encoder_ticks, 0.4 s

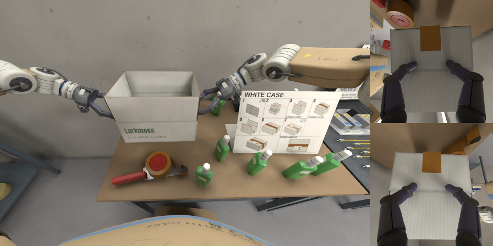R joints 105 18 -121 66 -15 55 -7, 483 -21 237, -16 78 -61, -99 -12 9, 60, tips 0 -39 146, 0 38 147. L joints 115 59 -134 82 -15 63 -21, 446 285 237, 6 -87 -50, 99 12 -9, 61, tips 0 39 146, 0 -39 146. Torso joints 556. Base. Head 4 48. Camera 98 7 564, 66 5 -75, 7 -100 0
3243,2251,677,2804,1879,2670,1963,60,0,-39,146,0,38,147,3355,2721,519,2982,1874,2764,1805,61,0,39,146,0,-39,146,556,0,0,2048,2094,2595

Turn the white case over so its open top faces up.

3251,2166,603,2787,1852,2582,1921,66,0,-40,146,0,41,148,3256,2699,588,2972,1819,2664,1689,65,0,40,147,0,-41,148,557,0,0,2048,2094,2595
